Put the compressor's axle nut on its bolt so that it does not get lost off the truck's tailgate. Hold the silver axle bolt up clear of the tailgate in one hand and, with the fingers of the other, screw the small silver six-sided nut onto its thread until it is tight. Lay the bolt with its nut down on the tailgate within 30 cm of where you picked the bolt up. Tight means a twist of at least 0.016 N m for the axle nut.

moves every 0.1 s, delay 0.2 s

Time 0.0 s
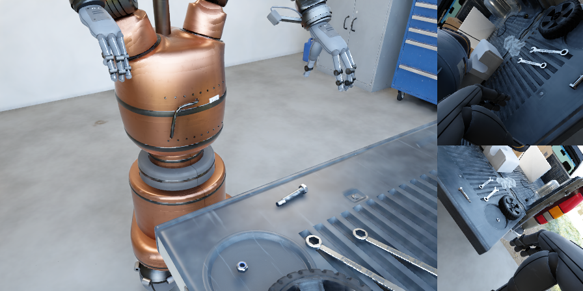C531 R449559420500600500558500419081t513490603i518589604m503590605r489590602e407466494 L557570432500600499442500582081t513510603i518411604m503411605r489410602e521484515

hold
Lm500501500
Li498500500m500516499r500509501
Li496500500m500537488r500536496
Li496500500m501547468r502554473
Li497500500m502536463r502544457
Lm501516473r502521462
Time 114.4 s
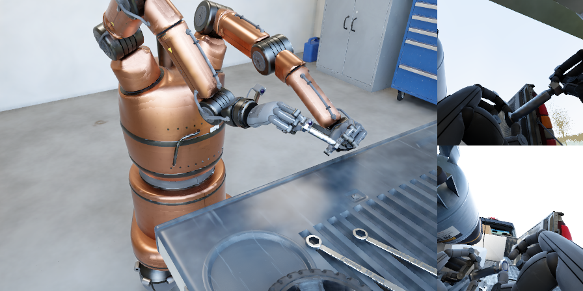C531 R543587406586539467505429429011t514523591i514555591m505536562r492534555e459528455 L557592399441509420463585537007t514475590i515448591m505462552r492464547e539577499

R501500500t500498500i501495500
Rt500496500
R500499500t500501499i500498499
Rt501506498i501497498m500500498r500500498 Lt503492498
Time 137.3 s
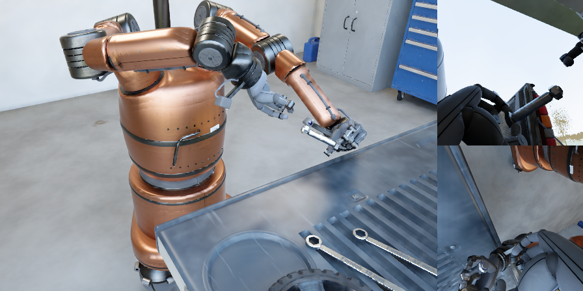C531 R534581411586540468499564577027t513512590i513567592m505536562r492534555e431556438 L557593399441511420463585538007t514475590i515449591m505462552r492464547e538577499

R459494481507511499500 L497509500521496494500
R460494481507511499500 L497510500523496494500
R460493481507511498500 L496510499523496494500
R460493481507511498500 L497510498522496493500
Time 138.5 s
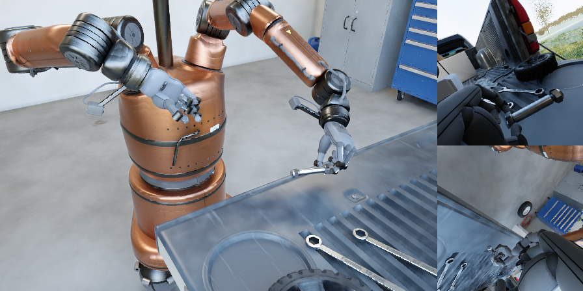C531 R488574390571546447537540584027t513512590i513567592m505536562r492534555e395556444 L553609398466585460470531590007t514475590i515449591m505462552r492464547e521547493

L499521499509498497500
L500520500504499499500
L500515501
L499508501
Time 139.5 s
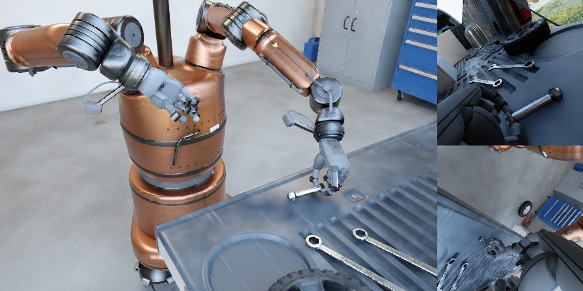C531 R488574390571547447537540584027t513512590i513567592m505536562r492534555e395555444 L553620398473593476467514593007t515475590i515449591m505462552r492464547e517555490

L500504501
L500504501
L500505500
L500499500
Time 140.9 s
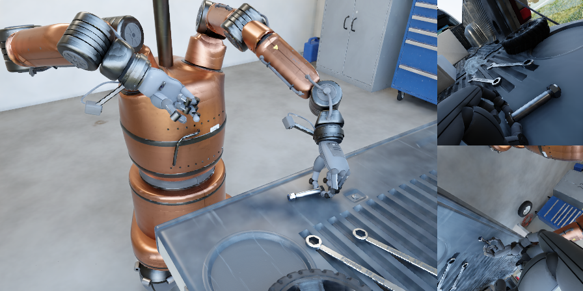C531 R488574390571547447537540584027t513512590i513567592m505536562r492534555e395555444 L553622398473593476467514593007t515475590i515448591m505462552r492464547e518556490

Lt498511500i498488500m500500505r500501504
Lt499506500i499492500m500500506r500501504
Lt500501500m500500505r500501505
Lm500500505r500501504
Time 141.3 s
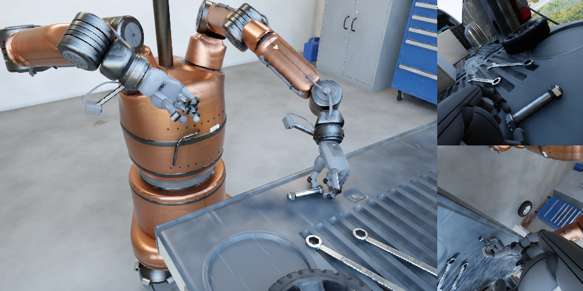C531 R488574390571547447537540584027t513512590i513567592m505536562r492534555e395555444 L553622398473593476467514593018t515482591i514442591m505463553r492465548e518556490

Lt500499500m500501504r500501504
Lt499499500
hold
hold
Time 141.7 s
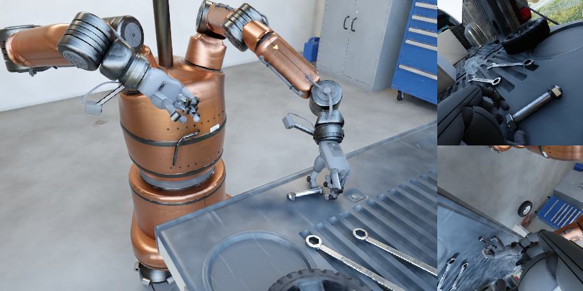C531 R488574390571547447537540584027t513512590i513567592m505536562r492534555e395555444 L553622398473593476467514593023t514485590i514436591m505463561r492466554e518556490

L500489500
L499477502
L497467509
L495463518
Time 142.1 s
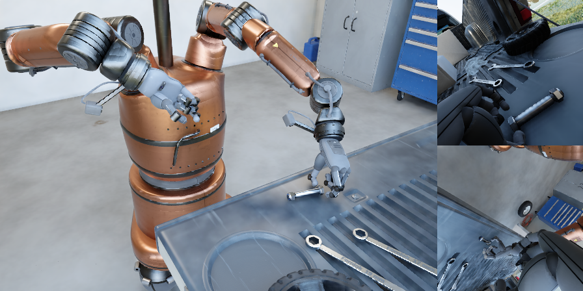C531 R488574390571547447537540584027t513512590i513567592m505536562r492534555e395555444 L553619398473593476467514593022t513485590i514436591m505464562r492467555e517555490

L492463523
L491468525
L493476521
L495483515
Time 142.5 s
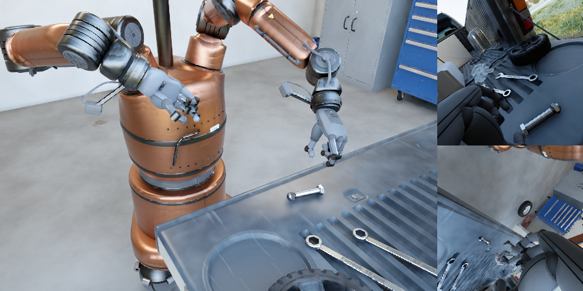C531 R488574390571547447537540584027t513512590i513567592m505536562r492534555e395555444 L550604405473593476467515593022t513485590i514436591m505464562r492467555e512539493

L498492507
L499497502
hold
hold
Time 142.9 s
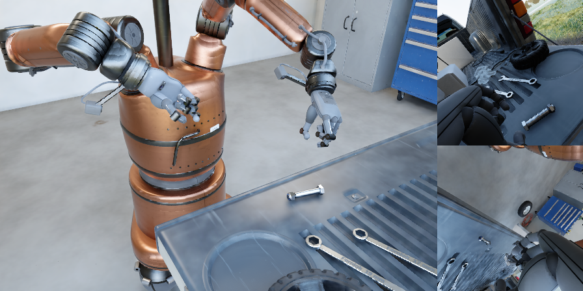C531 R488574390571547447537540584027t513512590i513567592m505536562r492534555e395555444 L549598411473593476467515593022t513485590i514436591m505464562r492467555e508530497

hold
hold
hold
hold
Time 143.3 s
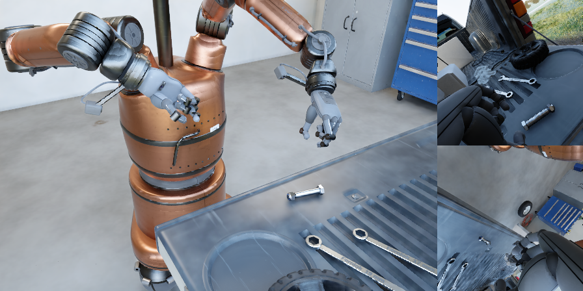C531 R488574390571547447537540584027t513512590i513567592m505536562r492534555e395555444 L549598411473593476467514593022t513485590i514436591m505464562r492467555e508530497

hold
hold
hold
hold
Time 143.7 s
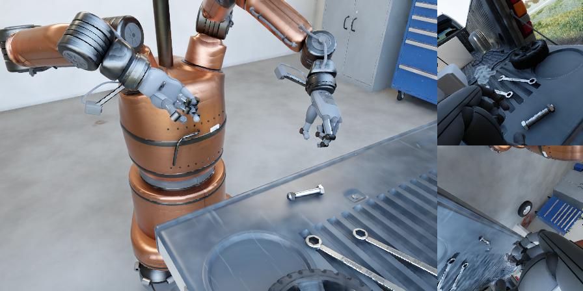C531 R488574390571547447537540584027t513512590i513567592m505536562r492534555e395555444 L549598411473593476467514593022t513485590i514436591m505464562r492467555e508530497

done
